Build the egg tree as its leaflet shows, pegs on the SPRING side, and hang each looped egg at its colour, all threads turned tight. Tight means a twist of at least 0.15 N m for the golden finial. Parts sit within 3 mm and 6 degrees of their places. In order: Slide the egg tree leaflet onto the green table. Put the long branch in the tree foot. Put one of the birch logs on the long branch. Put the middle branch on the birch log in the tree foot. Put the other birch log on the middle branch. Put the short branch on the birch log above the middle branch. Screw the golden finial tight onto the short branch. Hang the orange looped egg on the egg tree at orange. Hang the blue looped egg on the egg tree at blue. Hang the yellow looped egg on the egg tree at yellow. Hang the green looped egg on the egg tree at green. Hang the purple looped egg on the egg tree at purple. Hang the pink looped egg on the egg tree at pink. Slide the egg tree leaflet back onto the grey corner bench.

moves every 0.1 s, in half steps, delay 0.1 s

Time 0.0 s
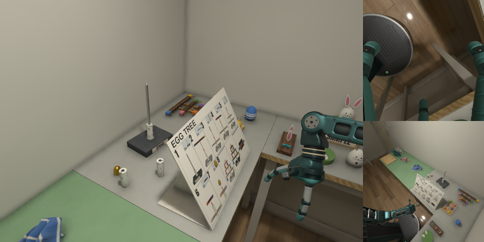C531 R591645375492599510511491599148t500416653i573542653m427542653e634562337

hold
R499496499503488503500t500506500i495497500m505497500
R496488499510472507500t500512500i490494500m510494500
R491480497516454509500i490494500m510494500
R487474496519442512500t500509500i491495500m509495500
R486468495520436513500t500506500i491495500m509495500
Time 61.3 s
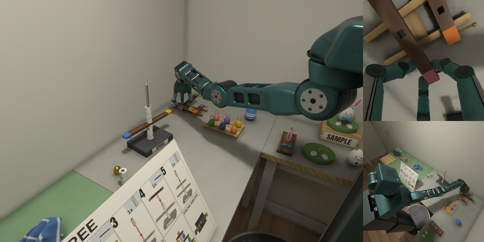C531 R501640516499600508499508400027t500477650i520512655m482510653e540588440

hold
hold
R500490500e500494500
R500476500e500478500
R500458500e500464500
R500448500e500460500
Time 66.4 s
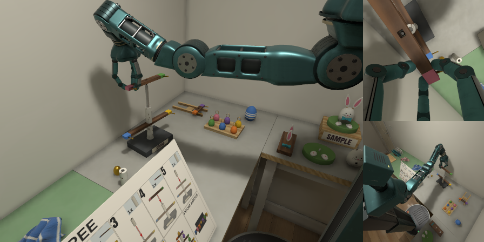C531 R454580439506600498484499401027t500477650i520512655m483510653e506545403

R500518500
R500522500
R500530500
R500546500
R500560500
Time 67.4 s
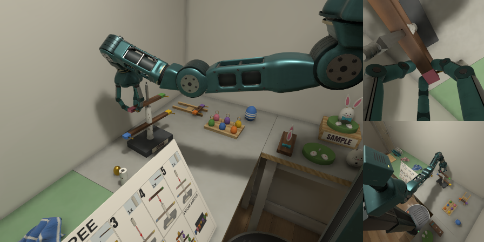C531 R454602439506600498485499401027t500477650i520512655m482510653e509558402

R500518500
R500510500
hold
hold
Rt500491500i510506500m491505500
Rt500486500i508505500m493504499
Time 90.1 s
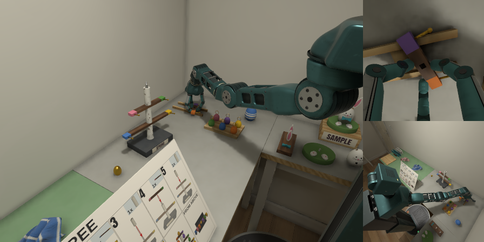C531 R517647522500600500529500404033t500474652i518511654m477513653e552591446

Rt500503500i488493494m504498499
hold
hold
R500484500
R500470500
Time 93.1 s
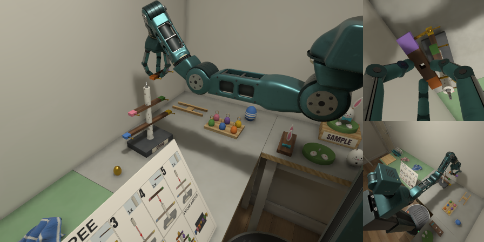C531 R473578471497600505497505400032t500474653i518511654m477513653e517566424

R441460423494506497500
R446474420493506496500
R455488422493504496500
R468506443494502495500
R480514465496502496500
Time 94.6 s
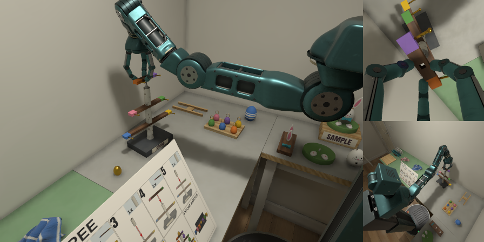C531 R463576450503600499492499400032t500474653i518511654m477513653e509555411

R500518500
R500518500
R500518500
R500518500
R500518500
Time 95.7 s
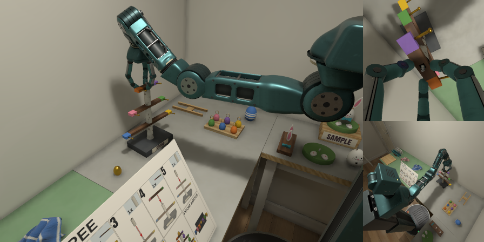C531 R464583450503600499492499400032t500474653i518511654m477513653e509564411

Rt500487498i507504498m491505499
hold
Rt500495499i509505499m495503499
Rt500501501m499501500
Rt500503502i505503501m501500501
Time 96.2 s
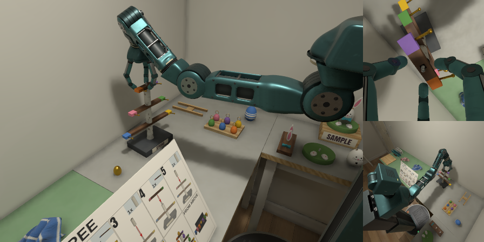C531 R464583450503600499492499400056t500461651i528516652m468518652e509564411

Rt500504501
hold
hold
hold
R499482499t500505500i495497500m505497500
R497462497
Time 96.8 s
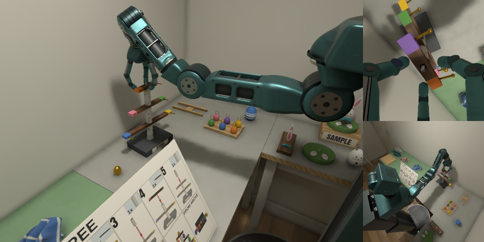C531 R464583450503600499492499400054t500465652i530518653m470518653e509564411

R490446490500496500500t500505500
R479448478501490501500t500503499i495497498m505497498
R463476455503474503500t500509497i488493495m512493495
R448514432503456503500t500501500i500500499m501500500
R445546424501452501500t500499501i503502501m497502501
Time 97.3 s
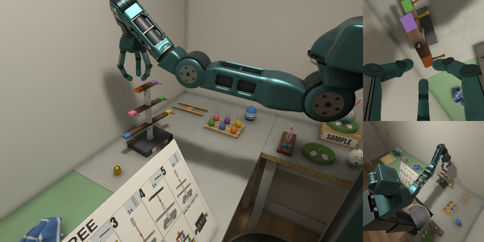C531 R458573443502600500506500400032t500474651i520512650m480512650e508554407

R452562425500454497500
R464574430500460492500t500498501
R474582437500466489500
R478588441498470487500
R478590447495472487500
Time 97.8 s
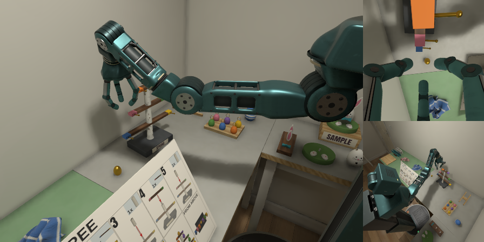C531 R447595423509600502545497411042t500471653i525515652m475515652e504571394

R481594450491472489500
R484596452487472491500
R484596452481470494500
R484594455480470498500
R486590459480474501500
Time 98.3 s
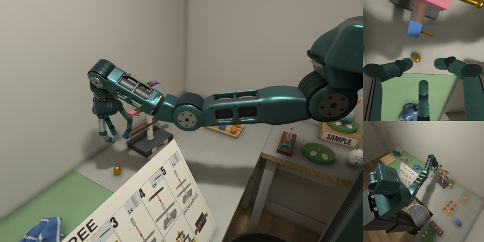C531 R443620410518598493567483428042t500471653i525515652m475515652e506581390

R488584466482478502500
R492566479486486503500
R497546489
R500522497
R500508500
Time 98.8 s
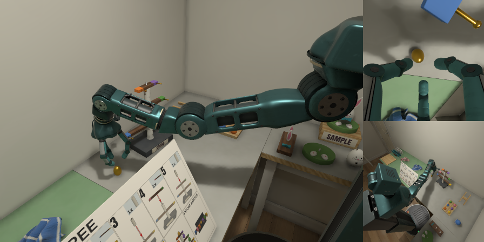C531 R441636404518597485574477437042t500471653i525515652m475515652e508587389

hold
hold
hold
R500498500500498500500
R500508500
R499526499
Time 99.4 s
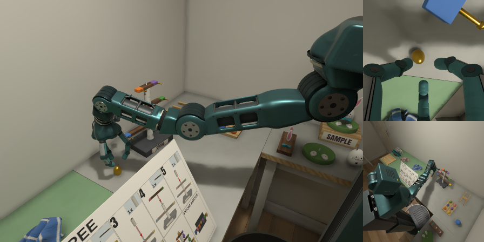C531 R441636404518597486575477438042t500471653i525515652m475515652e508587390

R499540499
R499542499
R499540499
R500534500
R500522500
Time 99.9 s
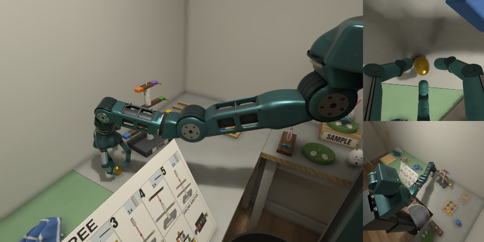C531 R441646404518597486575477438042t500471653i525515652m475515652e508588389

R500510500
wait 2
Rt500503500i498499500m502499500
Rt500509500i494496500m506496500
Rt500512500i490494500m510494500
Rt500508500i490494500m510494500
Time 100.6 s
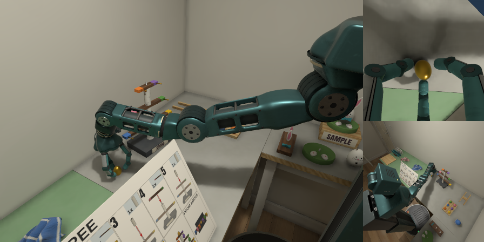C531 R440648404518597486575477438037t500474653i524514652m476514652e508589389

Rt500506500i496498500m504498500
Rt500503499i498499499m502499499
Rt500507497i493496496m507496496
Rt500510495i487492493m513493493
Rt500511494i486492492m514492492
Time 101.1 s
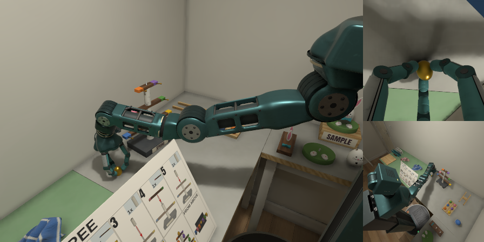C531 R440648404518597486575477438023t500482653i518511652m482510652e508589389

hold
Rt500510495
hold
Rm513493494
R500498500
R500484500
R500470500
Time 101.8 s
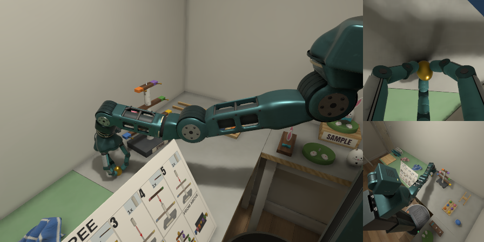C531 R441647404518597486575477438023t500482652i518510652m482510652e508589389

R500464500
R500468500
R500480500
hold
R501498501
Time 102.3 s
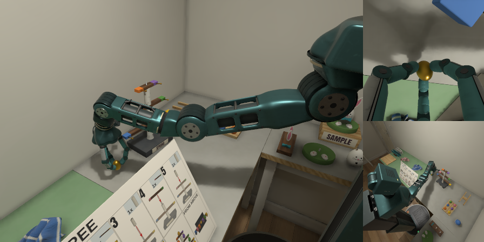C531 R440640404518597486575477438023t500482652i518510652m482510652e508588389

hold
hold
R500486500
R497468500
R497446500
R500432500
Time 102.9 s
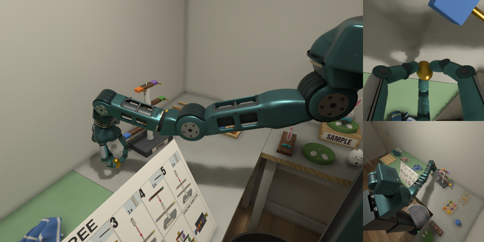C531 R440636404518597486575477438023t500482652i518510652m482510652e507585390

R501428501
R503432500
R503446500
R500464500
R500482500
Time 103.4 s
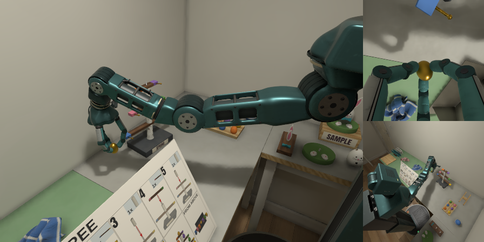C531 R441620404518597486575477438023t500482652i518510652m482510652e505580390

hold
hold
hold
R500496500
R500488500e500488500
R500480500e501480501
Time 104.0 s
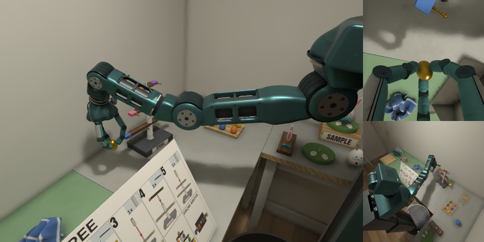C531 R440617404518597486575477438023t500482652i518510652m482510652e505578390

R500472500e501472501
R500468500e501468501
R500460500i486493494m514493493e500462500
R500452500e499458501
R500454500e499460501
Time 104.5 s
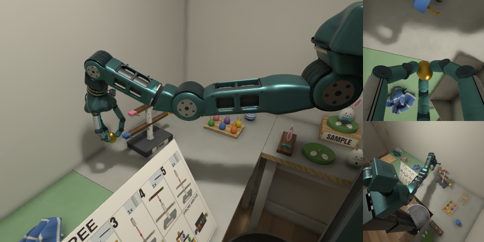C531 R440607404518597486575477438023t500482652i518510652m482510652e505568390

R500466500e500466500
R500470500e501468501
R500470500e501468501
R503464500e501466501
R503460500e501462501
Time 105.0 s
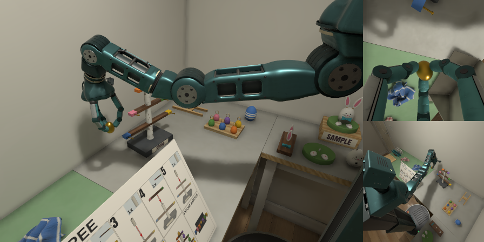C531 R440599404518597486575477438023t500482652i518510652m482510652e505560390

R500454500i486493493m514493493e500454500
R500454500e499454501
R500456500e500458500
R500462500e501460501
R500460500e500458500
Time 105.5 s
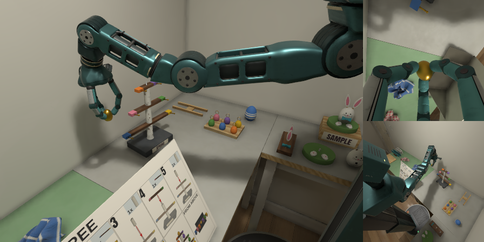C531 R440586404518597486575477438023t500482652i518510652m482510652e505547390

R500458500i486493493m514493493e500458500
R500458500i486493493m514493493e500460500
R500460500i486493493m514493493e500462500
R500464500i486493493m514493493e501464501
R500464500i486493493m514493493e501462501
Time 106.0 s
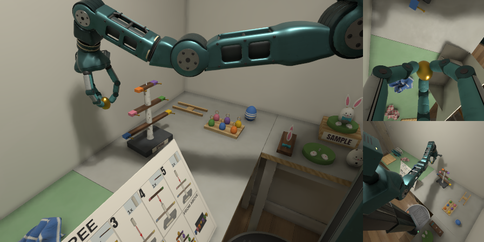C531 R440576404518597486575477438023t500482652i518510652m482510652e505538390

R500460500i486493493m514494493e501460501
R500458500i486493493m514494493e500460500
R500462500t500509496i486493493m514494493e501464501
R501464501i486493493m514494493e501464501
R501460501i486493493m514494493e501460501
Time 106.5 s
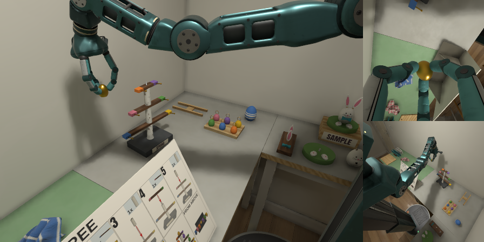C531 R440566404518597486575477438023t500482652i518510652m482510652e505528390

R500456500i486494493m514494493e500456500
R500460500i486494493m514494493e500460500
R500460500i486494493m514494493e500462500
R500464500i486494493m514494493e500464500
R500462500i486494493m514494493e500464500
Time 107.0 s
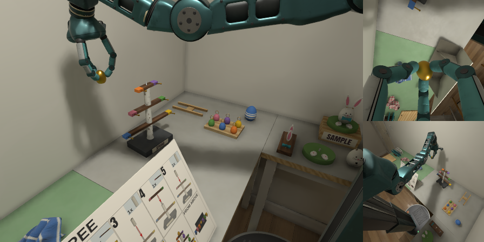C531 R440554404518597486575477438023t500482652i518510652m482510652e505515390

R500466500i486494493m514494493e500466500
R500468500i486494493m514494493e501468501
R501466499i486494493m514494493e501466501
R501462499i486494493m514494493e501462501
R500458500i486494493m514494493e500458500
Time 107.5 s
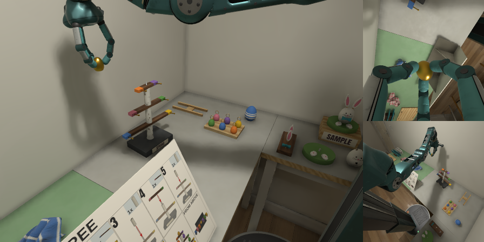C531 R440545404518597486575477438023t500482652i518510652m482510652e505506390

R500460500i486494493m514494493e501460501
R500464500i486494493m514494493e501462501
R500472500i486494493m514494493e501466501
R501480501i486494493m514494493e501476501
R501488501i486494493m514494493
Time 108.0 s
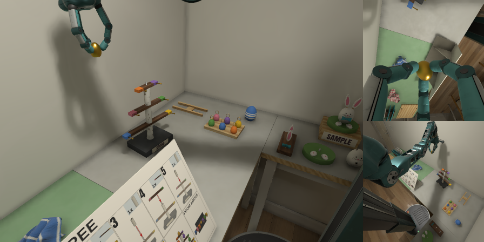C531 R440537404518597486575477438023t500482652i518510652m482510652e505498390

R500494500i485494493m514494493
Ri485494493m514494493
Ri485494493m514494493
Ri485494493m514494493
Ri485494493m514494493
Ri485494493m514494493 B499500500
Ri485494493m514494493 B493500500
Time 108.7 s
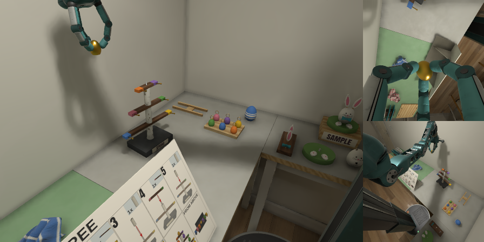C531 R440536404518597486575477438023t500482652i518510652m482510652e505496390

Ri485494493m514494493 B485500500
Ri485494493m514494493 B484500500
Ri485494493m514494493
Ri485494493m514494493
Ri485494493m514494493
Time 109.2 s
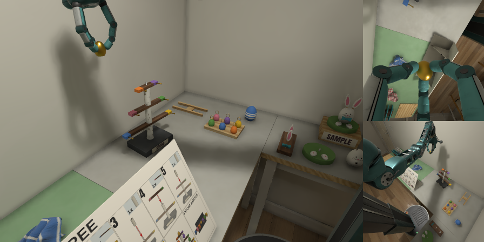C531 R445535400518597486575477438023t500482652i518510652m482510652e509496387

Ri485494493m514494493
Ri485494493m514494493
Ri485494493m514494493
Ri485494493m514494493
Ri485494493m514494493
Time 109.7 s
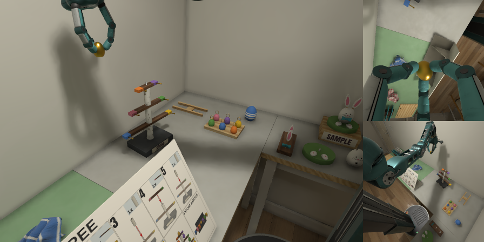C531 R444536401518597485575477438023t500482652i518510652m482510652e509496387

Ri485494493m514494493
Ri485494493m514494493
R499504507i485494493m514494493
R506510517499502501500i485494493m514494493
R518520531499504501500i485494493m514494493
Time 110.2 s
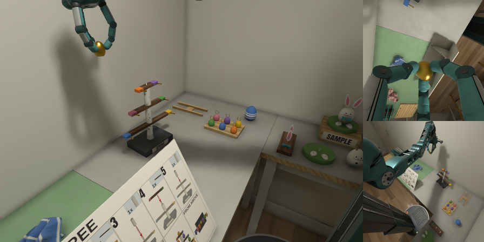C531 R444536401518597486575477438023t500482652i518510652m482510652e509496387

R527536550499504501500i485494493m515494493
R529546568499504501500i485494493m515494493
R529554580500504500500i485494493m515494493
R528556581501504499500i485494493m514494493
R529558580i485494493m515494493
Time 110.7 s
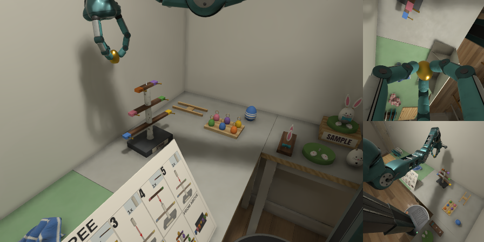C531 R450546415516597484573477435023t500482652i518510652m482510652e514506395

R531554578500502500500i485494493m515494493
R535552580500504500500i485494493m515494493
R537550578i485494493m515494493
R535550574500504503500i485494493m515494493
R527548561i485494493m515494493
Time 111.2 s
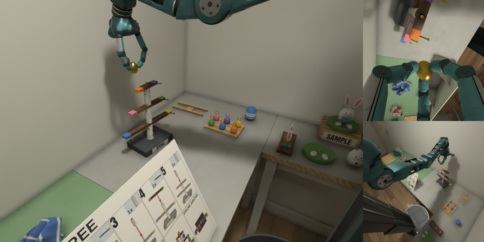C531 R459561437517597484571476433023t500482652i518510652m482510652e520511406

R520540540i485494493m515495493
R511528521501502501500i485494493m515495493
R503514506i485494493m515495493
Ri485494493m515495493
R500498500i485494493m515495493
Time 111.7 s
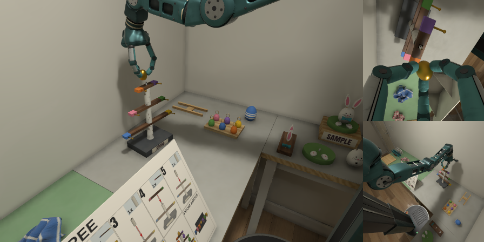C531 R464570446515597483570478432023t500482652i518510652m482510652e524513411

Ri485494493m515495493
R502502507i485494493m515495493
R506506522i485494493m515495493
R509510531499500499500i485494493m515495493
R508516527i485494493m515495493
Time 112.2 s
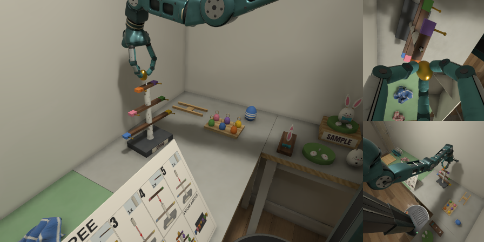C531 R464571448515598484570478432023t500482652i518510652m482510652e524512412

R503520517i485494493m515495493
R502520507i485494493m515495493
R501516501i485494492m515495493
R500514500i485494492m515495493
R500512500i485494493m515495493
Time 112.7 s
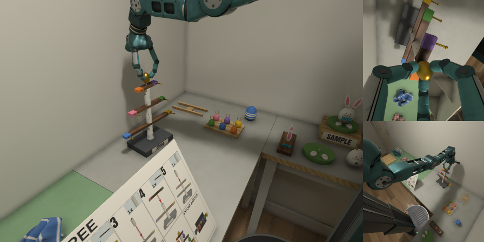C531 R465576452515597483570477432023t500482652i518510652m482510652e524507415

R500506500i485494493m515495493
R500504500i485494493m515495493
Ri485494493m515495493
Ri485494493m515495493
R500502500499512499500i485494493m515495493
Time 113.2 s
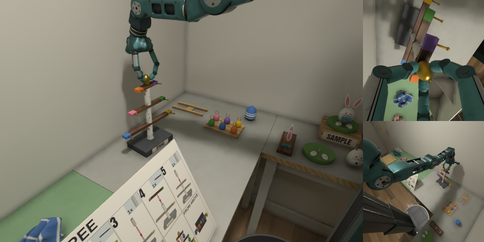C531 R465577452515597483570477432023t500482652i518510652m482510652e523507415

R503502500497550500500i485495493m515495493
R504500501496588502500i485495493m515495493
R506500500494604503500i485495493m515495493
R506502500494606503500i485495493m515495493
R506502497494606503500i485495493m515495493
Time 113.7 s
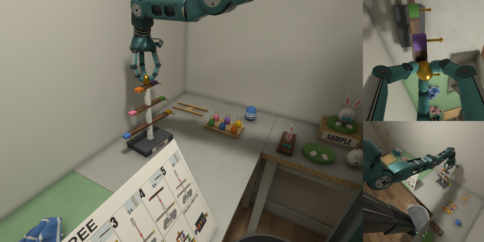C531 R466577453500597474516475405023t500482652i518510652m482510652e524507415

R506502497494606503500i485495493m515495493
R504502496494606503500i485495493m515495493
R503502494494606503500i485495493m515495492
R503500494494606503500i485495494m515495493
R500502494494604503500i485495494m515495493
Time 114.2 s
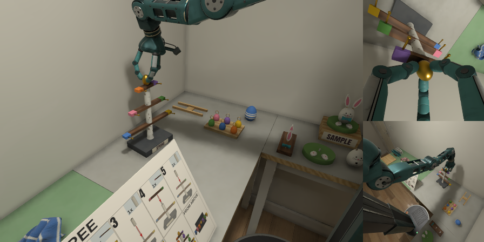C531 R467577452474595484431470434023t500482652i518510652m482510652e525510414

R500502494494604503500i485494493m515495493
R497502494493606504500i484494493m515495493
R497502494493606504500i484494493m515495493
R496502496493606504500i484494493m515495493
R493502496493606504500t500508497i484494493m515495493
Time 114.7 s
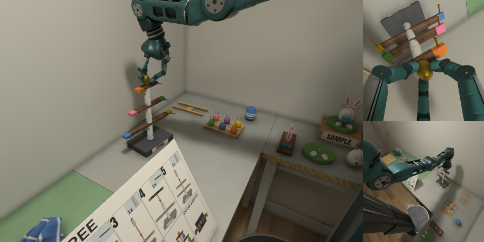C531 R467577451467594507406467511023t500482652i518510652m482510652e525510414

R493502496493606504500i484494493m515495493
R493502499495606506500i484494493m515495493
R493502499495606506500i484494492m515495493
R492502500495606506500i484494492m515495493
R493502502495606506500i484494492m515495493
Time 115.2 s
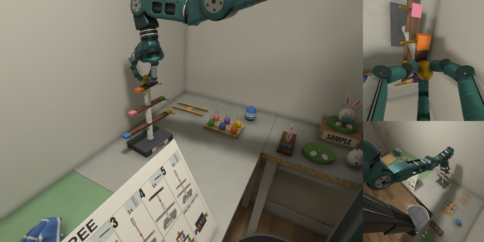C531 R467577450484594529458467584023t500482652i518510652m482510652e524510414

R493502504495606506500i484494492m515495493
R493502504495606506500i484494492m515495493
R495502506495606506500i484494492m515495493
R495502506495606506500i484494492m515495493
R496502507496606504500i484494492m515495494
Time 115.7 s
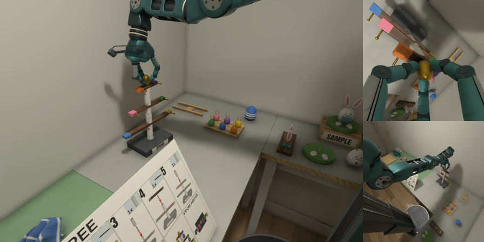C531 R466577451510596528548471583023t500482652i518510652m483510651e524508414

R497502509496606504500i484494492m515495494
R499502507496606504500i484494492m514495494
R500502508496606504500i484494492m514495494
R502502507497606503500i484494492m514495494
R502502507497594503500i484494492m515495493
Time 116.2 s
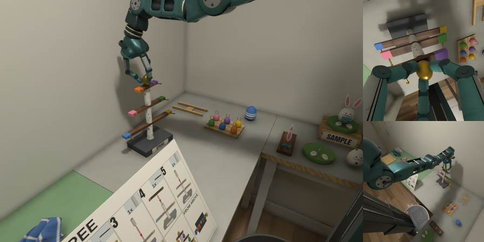C531 R465577451524597504597476507023t500481652i518510652m483510652e523507415

R502502504500554503500i484494492m515495493
R501502501501518501500i485494492m515495493
Ri485494492m515495493
Ri485494492m515495493
Rt500506498i490496496m510497496
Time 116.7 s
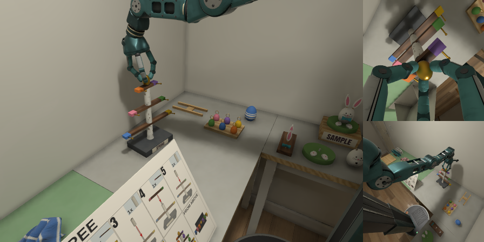C531 R465577452522597493591477466023t500482652i518510652m483510652e524507415

R503500500t500501499i497499499m502499499
R504500498500488500500t500499500i501500500m499500500
R503500497503448497500t500499500i501501500m499501500
R504500496504412496500t500498500i502501500m498501500
R503500494504396496500t500498500i502501500m498501500
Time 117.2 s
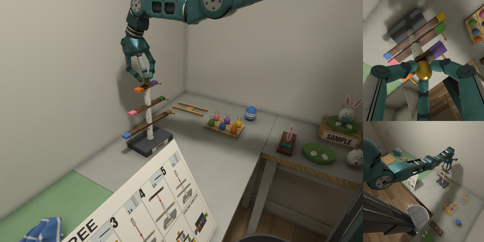C531 R465577452524597500596476489027t500479653i519511652m481511652e524509414

R503500494504394498500t500494499i504502500m496503500
R501500496504394498500t500494499
R503500497506394497500
R503498497504394496500t500498500
R504500498504394496500t500501500
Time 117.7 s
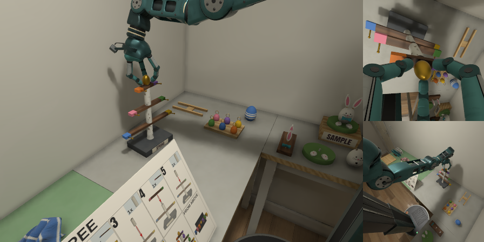C531 R466577451514596525563472572038t500472652i523513652m477514652e524509414

R503498500504394498500
R504500501504396498500i501500500
R506500500504396496500
R506500500505394494500
R503498500506394497500
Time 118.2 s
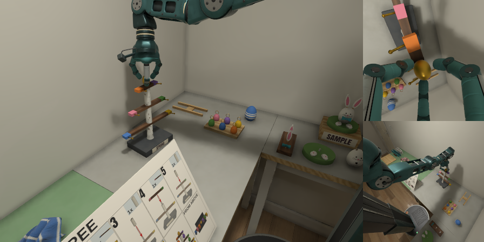C531 R466577451488594530475467591038t500473652i523514652m476514652e524509415

R501500501506394497500
R503500503506396497500
R503500503504394496500
R500500503504394496500
R500498503506394497500
